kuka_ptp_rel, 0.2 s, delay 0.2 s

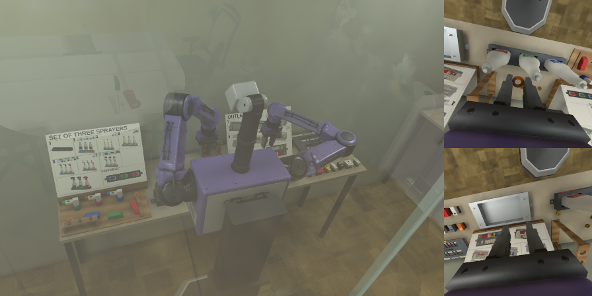R joints 132 82 52 124 -49 -109 73, 405 -336 274, 1 0 -100, -4 100 0, 34. L joints 150 -8 38 104 -1 -57 66, 414 -7 274, 0 1 -100, -3 100 1, 25. Torso joints 822. Base. Camera -716 455 1361, 68 -33 -65, -34 -93 12

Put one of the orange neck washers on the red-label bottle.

R: PTP_REL {A1 0.09, A2 0.05, A3 0.04, A4 0.08, A5 0.10, A6 -0.14, A7 0.12}
L: PTP_REL {A1 -2.83, A2 0.02, A3 2.44, A4 -2.99, A5 -3.02, A6 -2.44, A7 4.13}
L: GRIP(22.8)
